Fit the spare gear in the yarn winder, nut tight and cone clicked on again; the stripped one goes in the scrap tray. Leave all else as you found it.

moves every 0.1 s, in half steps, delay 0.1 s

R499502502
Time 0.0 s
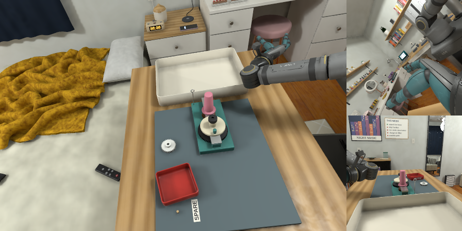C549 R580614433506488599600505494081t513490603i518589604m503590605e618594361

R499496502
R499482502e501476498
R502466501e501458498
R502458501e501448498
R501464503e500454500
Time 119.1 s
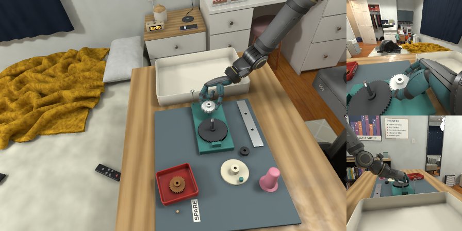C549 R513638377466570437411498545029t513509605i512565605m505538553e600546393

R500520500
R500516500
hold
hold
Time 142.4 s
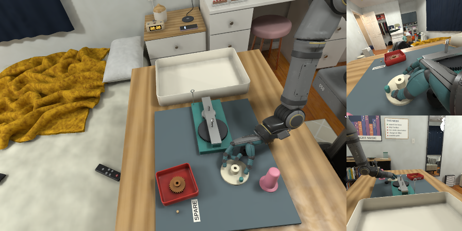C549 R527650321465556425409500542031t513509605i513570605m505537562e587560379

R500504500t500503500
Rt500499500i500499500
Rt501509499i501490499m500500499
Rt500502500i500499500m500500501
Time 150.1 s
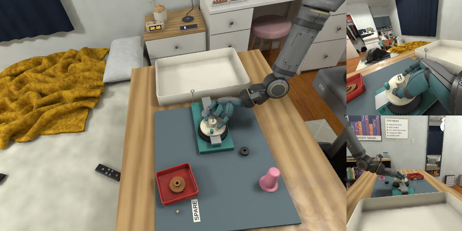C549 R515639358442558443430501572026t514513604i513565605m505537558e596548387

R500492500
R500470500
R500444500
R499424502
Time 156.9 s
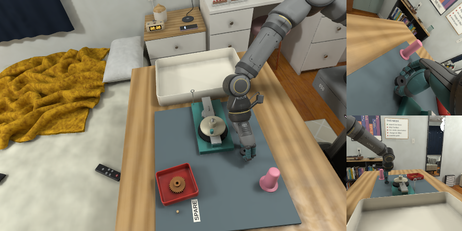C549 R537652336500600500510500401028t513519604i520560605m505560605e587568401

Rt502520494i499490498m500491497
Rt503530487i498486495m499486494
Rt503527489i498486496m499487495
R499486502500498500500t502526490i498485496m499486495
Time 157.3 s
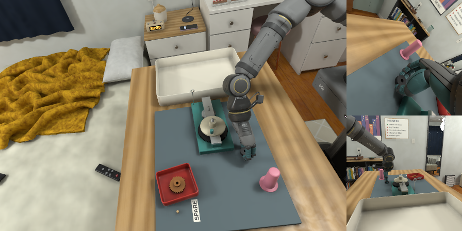C549 R537652336500600500510500401022t513523604i520558605m505558605e587568401

R495460504500494500500t502523492i498486496
R479436520500488500500t501521493i498487497m501488496
R457424539500482500500t501518494i499490497m501491497
R438424557498478499500t500515496i499492498m501493498
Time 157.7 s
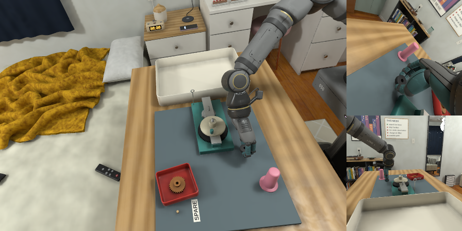C549 R536647337500600500513500401022t513523604i520558605m504557605e588566401

R425426568498476499500t500513496i499493498m500494498
R421430570500474500500i499494498
R420430572500474500500t500513497
R433450561500478500500t500511497i499494499m500494498
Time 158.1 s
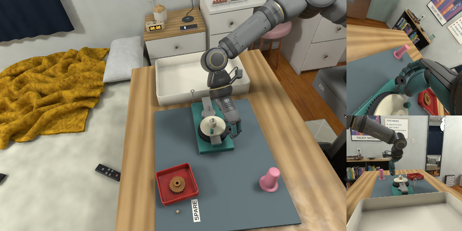C549 R525633347500600500527500404023t513522604i520558605m505558605e586570399

R452478547500482500500t501515495i499492498m500492497
R474502528t502518495i499491498m500491497
R487508515502494501500m500490497
Rt502519494i499490497
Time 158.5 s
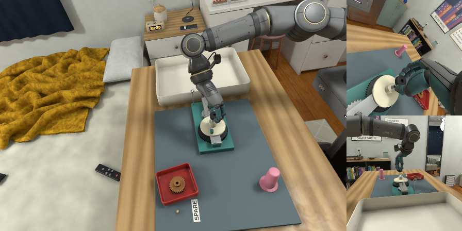C549 R515627356500600499538499407023t513523604i520557605m505558605e580581388

hold
R499504502t501517495i498491498m500491497
Rt501516495i498492498
Rt501515496i498493498m499492497
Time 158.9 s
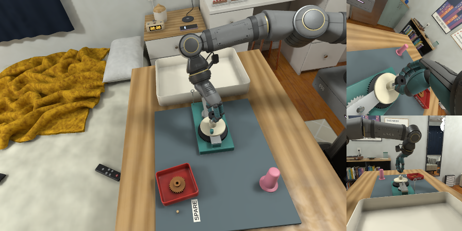C549 R514628357500600500539500408022t513523604i521557605m506558605e579582386

Rt501514496m499493497
Rt501513497i499493499
Ri499494499m500493498
Rt501514496i499493498
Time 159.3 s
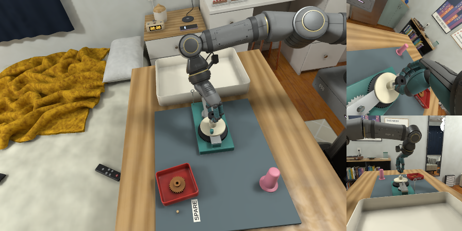C549 R514628357500600500539500408023t513522604i520557605m505558605e579583386

hold
R502504501t501513497m500494498
R503508502501500498500t501512497i499494499
R502514504t501513497m500493498
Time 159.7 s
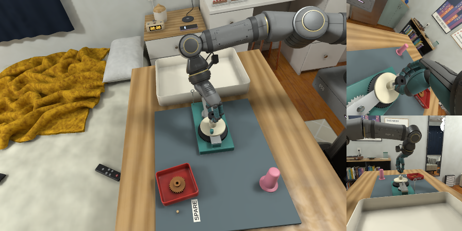C549 R514628357500600500539500408023t513522604i520557605m505558605e579583386

R501516503
R501518503
R502516501
R502514501t501511497m500494498
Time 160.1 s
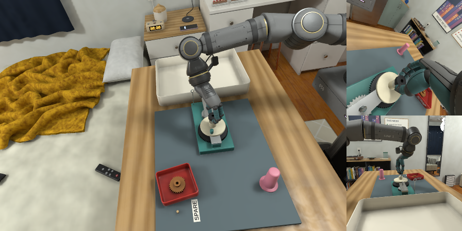C549 R514630357501600500539500408023t513522605i520557605m505558605e579584386

Rt500510498i499495499m500495498
Rt500509498i499496499
Rt500508498m501496499
Ri500497499
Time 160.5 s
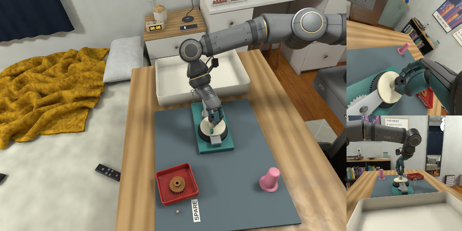C549 R515632357501600500539500408023t512521605i520557605m505557605e579584386

Rt501509498
Rt501510497i500496499
Rt501512497m500495498
Rt501513497i499495499m500494498
Rt501515496i499494498m500493497
R500502500500514500500t502523492i498490497m499489496
R500502500499534502500t503527490i498488496m499487495
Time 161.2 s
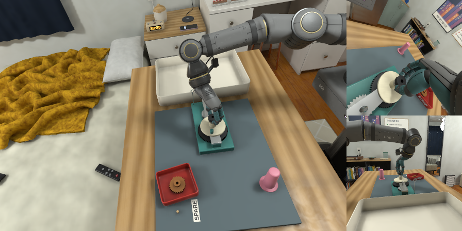C549 R514632357501600500539500408023t513522604i520557605m506557605e579584386

R500502500499566502500t503528489i498487496
R500502500499596502500t503528489m500487495
R502502501500616500500
R502502501500626500500t502526490i498488496m500488495
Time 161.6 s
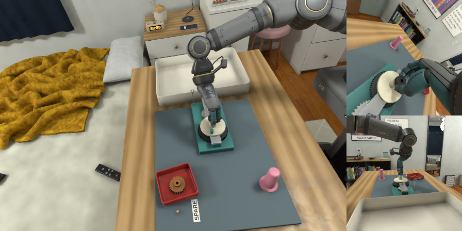C549 R514632357500600500508500400022t513522604i520556605m505557605e584573399

R502502501500628500500t502524492i498489497m500489496
R503504499500630500500t502522492i498490497m500490496
R502506501500626500500t502521493
R502506501500620500500t502519494i498491498m500491497
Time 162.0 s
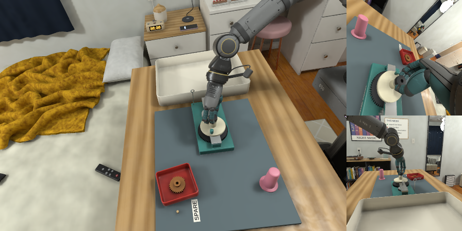C549 R515632357501600501438501422022t513522604i520556605m505557605e596554401

R501506503500614500500e539436353
R500504500499608502500t502520493i498490497m500489496e536460343
R500504500502604501500i498489497e531484350
R499504502502608501500
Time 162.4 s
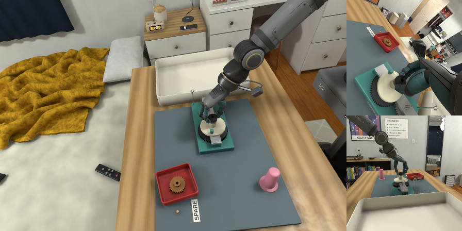C549 R515632357501600500402501480022t513523604i520558605m505558605e602542378

R499502502503616499500t501521493i498488497
R499502502504624501500
R499502502504628501500
R499502502504630501500
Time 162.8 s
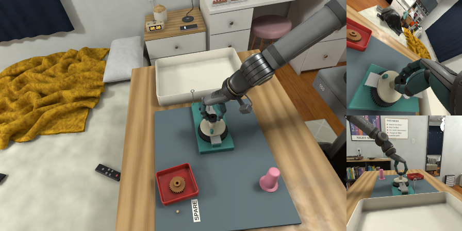C549 R515632357501600498410502544022t514523604i520557605m506557605e605545355

R499502502504630501500
R499502502503630499500t501521493i498491497m500491497
R500502500503630499500t501520494i498492498m500492498
R502502501501614498500t501519494i499493498m500493497
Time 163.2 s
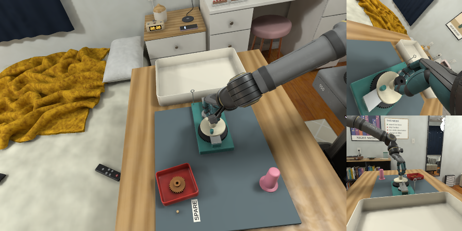C549 R514632357499600499467501594022t513521605i520556605m506556605e599559344

R502502501501594498500i499494498m499493497
R503502499499566497500t503518495
R504502501499538497500t503517495
R504502501t504519494m500492497
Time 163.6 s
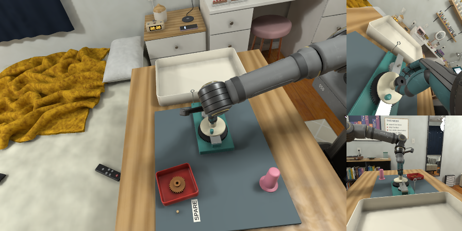C549 R514632357499600500526500597022t511521604i520556605m505557605e586578350

R504502501501504498500t504520494i499493498m500491497
Rt503522493i498491498
R502502501t503523492i498490497m500490496
hold
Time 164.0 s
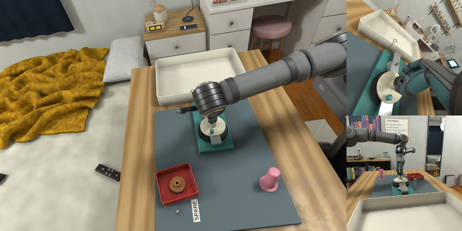C549 R514632357499600500533500594022t513522604i520556605m505556605e584583352

Rt502523492
Rt502522493
R502502501498496499500t501513497i499495499m500495498
R502502501498490499500t500501500i500499500m500499500
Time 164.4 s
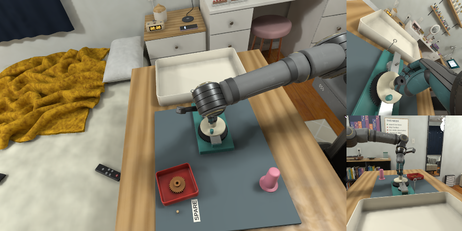C549 R514632357500600500533500595022t513522604i520556605m505556605e584584353

R500502500500474500500t500499500i500501500m500501500
R500502500500448500500t500499500i500502500m500502500
R502502501500424500500t500499500i500502500m500502500
R502502501500402500500t500498500i500503500m500503500
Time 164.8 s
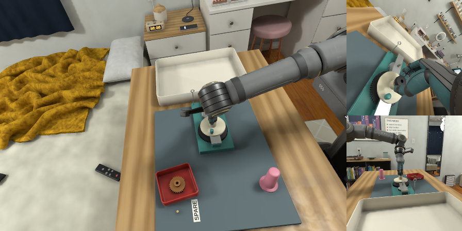C549 R514632357500600500514500599026t513520605i520558605m505559605e587576348

R503502502500386500500t500494500i500506500m500506500
R503502502500374500500t499495500i500504500
R503502502500370500500i500503500m501503500
R502504501500368500500
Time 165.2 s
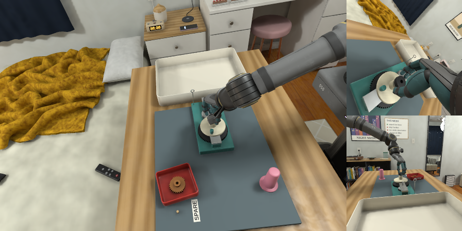C549 R514631357500600500449500586036t513515605i520563605m505564605e600558344

R502506501500368500500
R502506501499374502500
R502504501499382502500
R499500502499392502500
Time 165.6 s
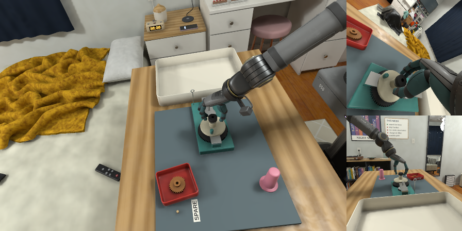C549 R515632357501600500404501527037t513514605i520564605m506564605e605544356

R496498502499396502500e479494657
R495496504497398501500e477516656
R496498502496394499500
R496496502496384499500
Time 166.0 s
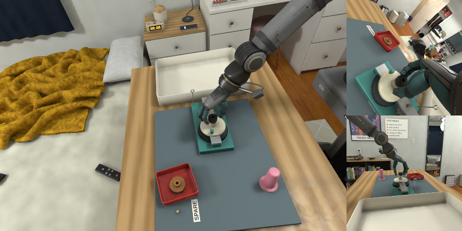C549 R515633357501600502406502466037t513514605i520564605m506564605e602542380

R496494502494376501500
R494494506494370501500
R496498507494368498500
R497502505497368498500
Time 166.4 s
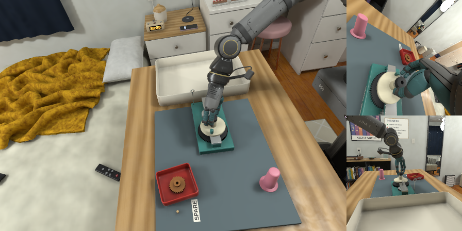C549 R515632356499600502453501412037t513514605i520564605m506564605e595555402

R499504504497376498500
R501504503498392499500
R501504503498414499500
R503504502500446500500
